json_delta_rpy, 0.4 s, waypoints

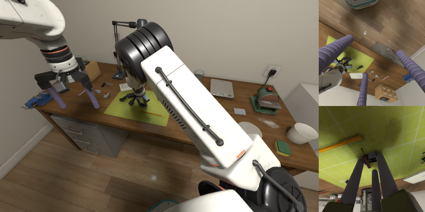R 728 -270 20, 18 -19 -97, 30 94 -13, 39. L 560 21 320, 0 0 -100, 0 100 0, 116. Camera 126 -42 634, 60 -36 -71, -51 -86 0

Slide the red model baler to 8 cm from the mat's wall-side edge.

{"right": {"position": {"x": -0.4, "y": -0.5, "z": -0.2}, "rotation": {"roll": 0.0, "pitch": 0.1, "yaw": 0.0}, "grip": 0.29}, "left": {"position": {"x": -0.1, "y": 0.0, "z": 0.0}, "rotation": {"roll": 0.0, "pitch": -0.1, "yaw": 0.0}}}
